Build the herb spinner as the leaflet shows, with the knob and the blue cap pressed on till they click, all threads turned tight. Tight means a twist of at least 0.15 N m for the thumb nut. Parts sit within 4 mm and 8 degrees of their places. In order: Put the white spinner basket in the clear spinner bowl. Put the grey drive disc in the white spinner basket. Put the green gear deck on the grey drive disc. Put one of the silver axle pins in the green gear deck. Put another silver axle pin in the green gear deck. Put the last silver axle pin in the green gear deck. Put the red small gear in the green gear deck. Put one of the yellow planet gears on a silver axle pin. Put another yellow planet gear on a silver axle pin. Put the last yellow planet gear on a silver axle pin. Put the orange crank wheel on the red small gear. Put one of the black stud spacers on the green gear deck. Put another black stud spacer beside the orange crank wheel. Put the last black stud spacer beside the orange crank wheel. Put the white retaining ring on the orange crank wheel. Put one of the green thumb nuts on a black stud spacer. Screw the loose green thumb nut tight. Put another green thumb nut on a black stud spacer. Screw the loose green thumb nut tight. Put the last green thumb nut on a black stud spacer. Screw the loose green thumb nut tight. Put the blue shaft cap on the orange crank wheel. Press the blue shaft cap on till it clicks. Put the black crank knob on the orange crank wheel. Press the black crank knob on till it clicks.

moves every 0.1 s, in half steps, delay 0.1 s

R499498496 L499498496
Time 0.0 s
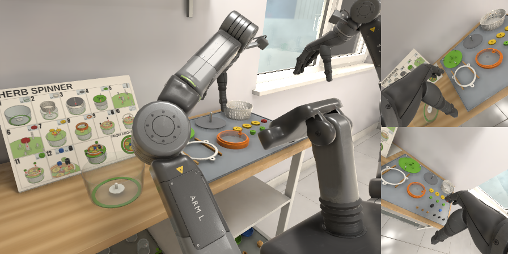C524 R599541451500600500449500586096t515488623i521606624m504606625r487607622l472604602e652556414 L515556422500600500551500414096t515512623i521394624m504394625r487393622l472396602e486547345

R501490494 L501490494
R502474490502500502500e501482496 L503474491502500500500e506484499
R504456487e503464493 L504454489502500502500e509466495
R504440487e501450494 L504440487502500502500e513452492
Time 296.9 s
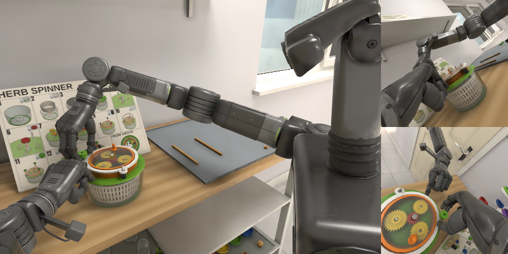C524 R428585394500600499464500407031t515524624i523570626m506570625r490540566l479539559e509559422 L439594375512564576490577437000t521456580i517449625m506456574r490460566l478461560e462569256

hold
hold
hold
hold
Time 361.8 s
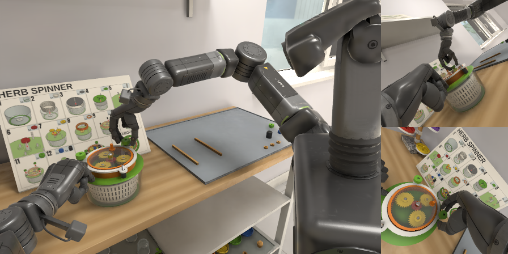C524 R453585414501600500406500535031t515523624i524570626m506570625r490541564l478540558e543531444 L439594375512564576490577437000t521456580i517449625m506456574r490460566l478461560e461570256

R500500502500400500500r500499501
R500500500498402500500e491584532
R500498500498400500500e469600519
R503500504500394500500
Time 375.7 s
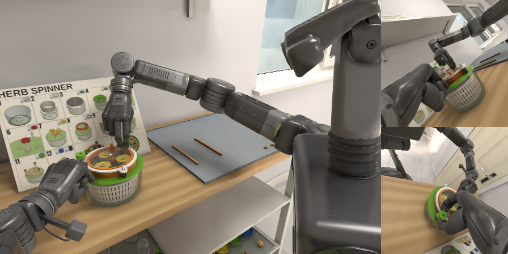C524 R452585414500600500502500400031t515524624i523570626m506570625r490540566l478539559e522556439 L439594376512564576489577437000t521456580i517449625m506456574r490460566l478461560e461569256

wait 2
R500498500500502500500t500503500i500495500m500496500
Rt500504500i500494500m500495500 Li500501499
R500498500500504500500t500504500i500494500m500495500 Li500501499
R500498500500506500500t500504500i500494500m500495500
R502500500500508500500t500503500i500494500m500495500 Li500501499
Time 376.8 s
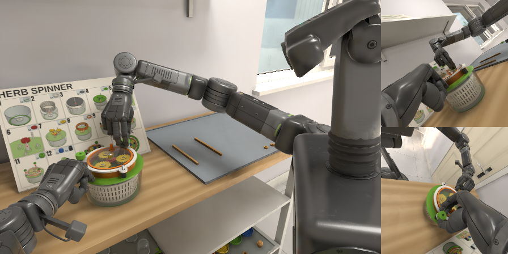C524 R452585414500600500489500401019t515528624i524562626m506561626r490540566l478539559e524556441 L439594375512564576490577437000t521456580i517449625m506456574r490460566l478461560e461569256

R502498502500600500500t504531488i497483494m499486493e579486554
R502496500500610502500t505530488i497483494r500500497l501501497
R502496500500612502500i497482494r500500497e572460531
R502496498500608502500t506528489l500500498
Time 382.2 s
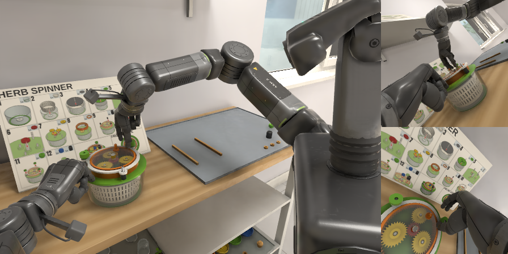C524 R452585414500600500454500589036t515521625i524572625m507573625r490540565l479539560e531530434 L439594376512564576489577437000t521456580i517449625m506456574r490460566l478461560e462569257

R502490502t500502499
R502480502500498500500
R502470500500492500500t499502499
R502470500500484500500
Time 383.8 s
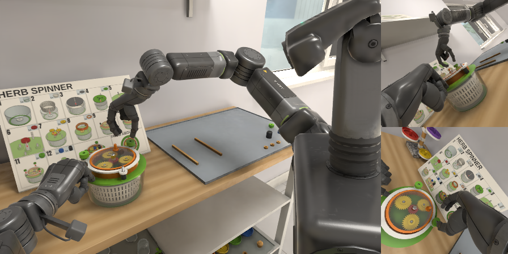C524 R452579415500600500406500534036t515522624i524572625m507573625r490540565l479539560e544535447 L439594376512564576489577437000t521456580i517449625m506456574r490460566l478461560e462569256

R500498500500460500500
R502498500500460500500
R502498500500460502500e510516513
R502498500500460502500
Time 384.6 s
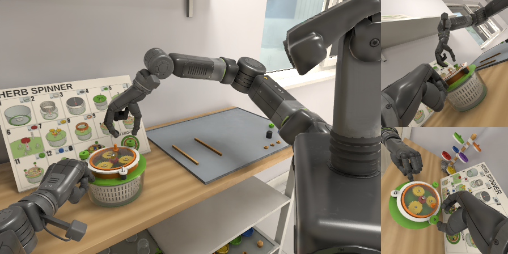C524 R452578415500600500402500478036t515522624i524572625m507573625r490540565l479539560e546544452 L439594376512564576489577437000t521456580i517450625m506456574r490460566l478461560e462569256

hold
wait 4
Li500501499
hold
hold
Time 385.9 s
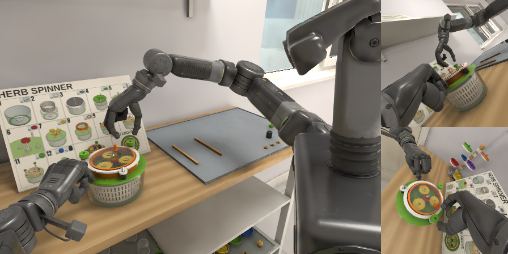C524 R453579414500600500407500464036t515522624i524572625m507573625r490540565l479539560e546546453 L439594376512564576489577437000t521456580i517450625m506456574r490460566l478461560e462569256

R511504494500472500500 Li500501499
R511504494500474500500 Li500501499
R510506496500480500500e498506500 Li500501499
R508508497500486500500 Li500501499
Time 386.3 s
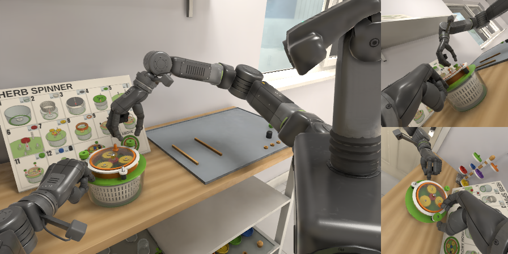C524 R455580413500600500416500445036t515522624i524572625m507573625r490540565l479539560e546549453 L439594376512564576489577437000t521456580i517450625m506456574r490460566l478461560e462569256

R504508497
R502510498
R502512498 Li500500499
R502512500
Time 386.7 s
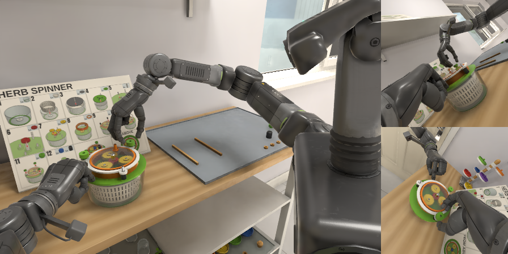C524 R456582413499600500419500441036t515522624i524572625m507573625r490540565l479539560e546550454 L439594376512564576489577437000t521456580i517450625m506456574r490460566l478461560e462569256

R502512500
R500510500
hold
hold
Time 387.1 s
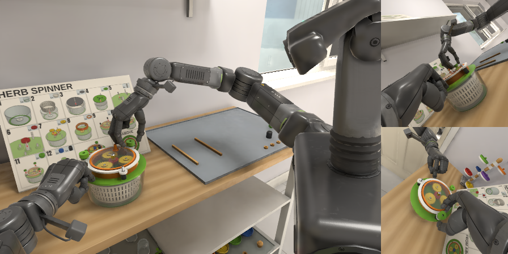C524 R456585413500600500419500442036t515522624i524572625m507573625r490540565l479539560e546551454 L439594376512564576489577437000t521456580i517449625m506456574r490460566l478461560e462569256

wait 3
R502498498
hold
Rm499500501
hold
hold
Rt500504500i500496500m500494499
R502500500500502500500
Rt500504500i500496500m501494499
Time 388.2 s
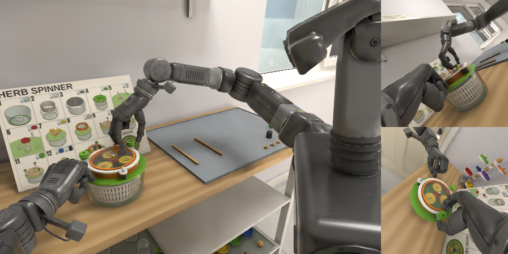C524 R456585413500600500419500442033t515523624i524571625m506571626r490540565l479539560e546551454 L439594376512564576489577437000t521456580i517449625m506456574r490460566l478461560e462569256

R502498498500504500500t500504500i500496500m501495500
R500498498500508500500i500496500
R500498498500514500500t500504500i500496500m500496500
R502498500500524500500t500499500i500496500m500495500
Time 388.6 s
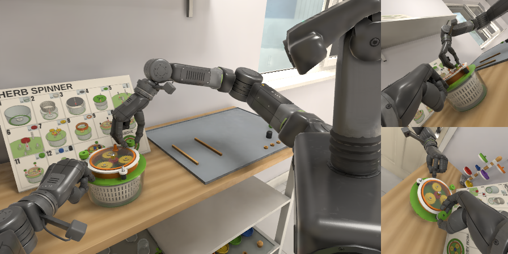C524 R456585413500600500416500445022t515527624i524565625m507563625r490540565l479539560e547551454 L439594376512564576489577437000t521456580i517449625m506456574r490460566l478461560e462569256

R502496500500534500500i500496500m499500500
R502498500500542500500i500496500e512478498
R502498498500548500500t501501500i500499500m500499499
R502498498500546500500t501512498i499496499m500493498r500500499l500500499
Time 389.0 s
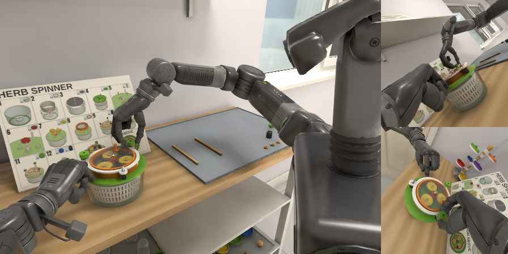C524 R456585413500600500407500464021t514526624i524562625m506563625r490540565l479539560e549548454 L439594376512564576489577437000t521456580i517449625m506456574r490460566l478461560e462569256

R500498500500538500500t502520494i499492497m500489496r500500497l501500497
R500498500500524500500t502520494i499492497m499489496
Rt503520493i499492497m499488495r500500497l501500497
Rt504522492i498491497m499486494r500500497l501500497
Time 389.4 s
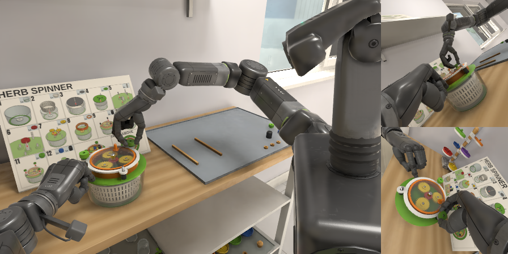C524 R456585413500600500401500489016t514530624i524559625m506562625r490540563l479539557e549545453 L439594376512564576489577437000t521456580i517449625m506456574r490460566l478461560e461569256

Rt504525490i498490496m499485493
Rt505528489i497489495m499483492r499500497l500500498 Li500502499
Rl500500498
Rt505527489r500501497
R502498500500506500500r500501498l500501498
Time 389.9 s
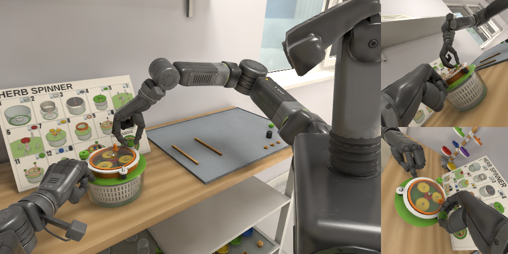C524 R456585413500600500401500489015t514531624i523559624m505562625r490540559l479539553e549545453 L439594376512564576489577437000t521456580i517449625m506456574r490460566l478461560e462569256

R502498500500518500500
R502498500500536500500e498476490
R502498500500554500500r500501499l500501499
R502496500500564500500
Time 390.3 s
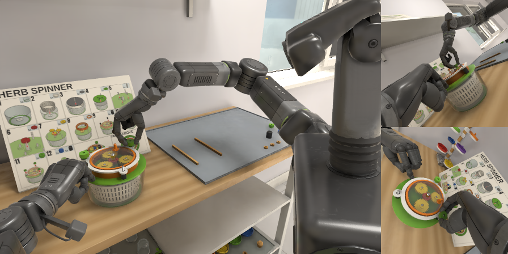C524 R456585413500600500400500501014t512531623i523559624m505562625r490541557l479540552e549543453 L439594376512564576489577437000t521456580i517449625m506456574r490460566l478461560e462569256

R502496500500568500500 Li501502499
R502496502500564500500t511526489m501482491r499502499l500501500 Li501503499
R502496502502554500500t514526490i498491497e471470468
R503496504502540500500t516527489 L502506500
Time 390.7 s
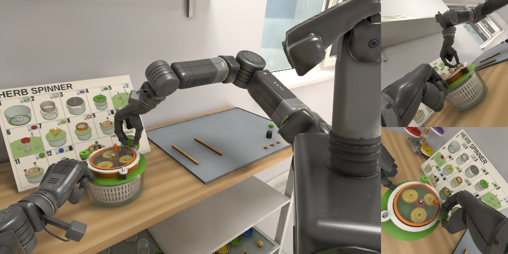C524 R456585412499600500412500547013t506531623i523557623m507563625r490543556l478541551e543535446 L439594376512564576490577437000t521456580i517448626m506456574r490460566l478461560e462569256

R503496504500522500500t518528490
Li500504498
Rt520528488m497481490 Li500504498
Li500504498
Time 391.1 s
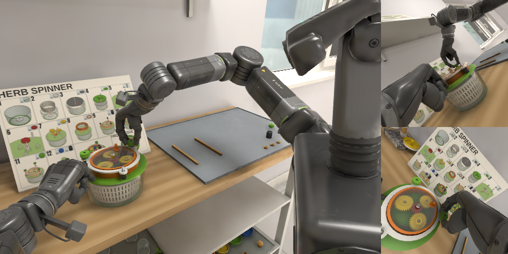C524 R456585413499600500419499558013t506531623i524556624m508563625r490543556l478542551e542534445 L439594376512564576489577437000t521456580i517448626m506456574r490460566l478461560e462569257

Rt521529488
hold
hold
Rt521529488 Li501505498
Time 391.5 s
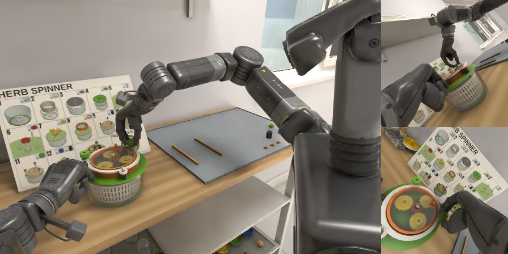C524 R456585413499600500419499558014t508531623i524557624m507562625r490543556l478542551e542534445 L439594376512564576489577437000t521456580i517448626m506456574r490460566l478461560e462569257

hold
hold
R500498502500496500500t515524491i498493497m499485493
R500498502500492500500t506509498i499497499m499494498
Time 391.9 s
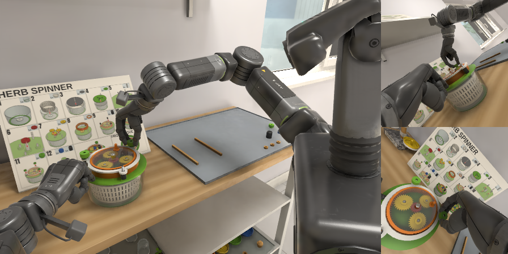C524 R456585413499600500419499558014t511530623i524557624m507562625r490543556l478542551e542534445 L439594376512564576489577437000t521456580i517449625m506456574r490460566l478461560e462569257

R500496502500490500500t499500500i500501500m500501500
R502498502500490500500t500499500
R502498502500490500500t500499500i500502500m500502500
R504498501500490498500t501499500i500502500m500502500
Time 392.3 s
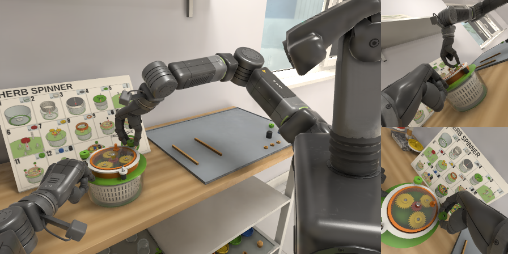C524 R456585413499600500414499552018t509528624i524559624m507564625r490543556l478542551e543535446 L439594376512564576489577437000t521456580i517449625m506456574r490460566l478461560e461569257

R504498501500492498500t501496500i500506500m500505500r500499501l500500501
R504498501500494500500t503491500i500513500m500510500r500498504l501498503
R502498500500494500500t504490501i499516501m500510500r500499503l500499503
R502496500500494500500i499510501r500499506l501498505
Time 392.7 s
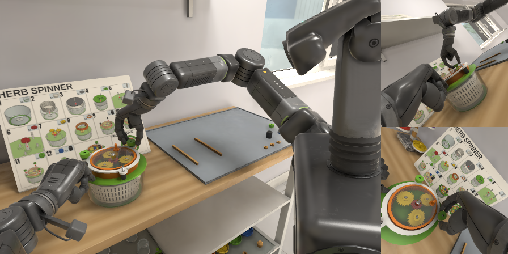C524 R456585413500600500412500548029t511524624i524566624m507570625r490542557l478541552e544536447 L439594376512564576489577437000t521456580i517449625m506456574r490460566l478461560e462569257

R502484500t502497500l500500503 Li500504498
R504470499r500500502l500500503
R506464501t501500500r500500502l500500502
R513470506r500500502
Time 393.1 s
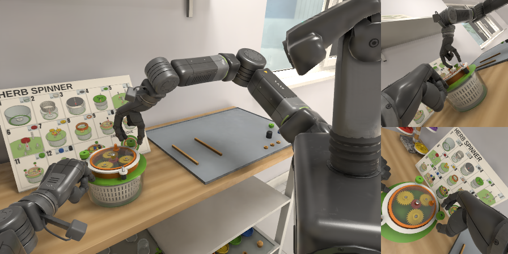C524 R457581414500600500411500546044t514517624i523576625m507576625r490541563l478540557e545535447 L439594376512564576489577437000t521456580i517450625m506456574r490460566l478461560e462569257

R523478515500498500500l501500501
R534486523500496500500r500500502l501500501 Li500503498
R557492542500494500500e564512533
R580498558500492500500r500499501e590526545
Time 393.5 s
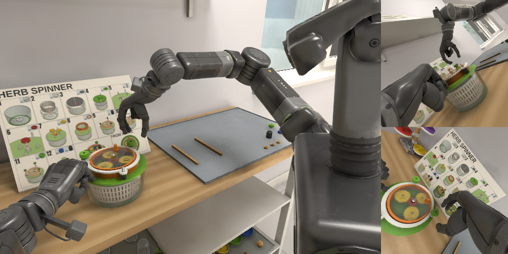C524 R462578417500600500410500544044t515517624i523576625m507576625r490541565l479540559e553536451 L439594376512564576489577437000t521456580i517450625m506456574r490460566l478461560e462569257

R594506570500490500500e602542547
R596510570500490500500e608552542 L502506500i500503499
R594512568500490500500 Li500502499
R591512567500490498500
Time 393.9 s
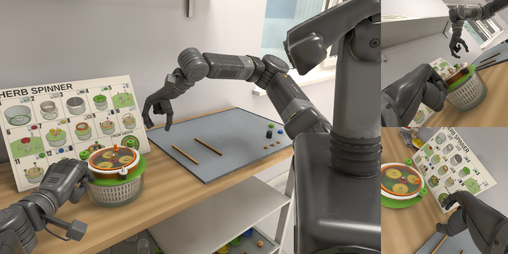C524 R480579431499600500408499538044t515517624i523576625m507576625r490540566l479540559e575546460 L439593376512564576489577437000t521456580i517450625m506456574r490460566l478461560e461569256

R594514568500490498500
R594516568500492498500 Li500501499
R594516568502492500500 Li500501499
R593514566502490500500
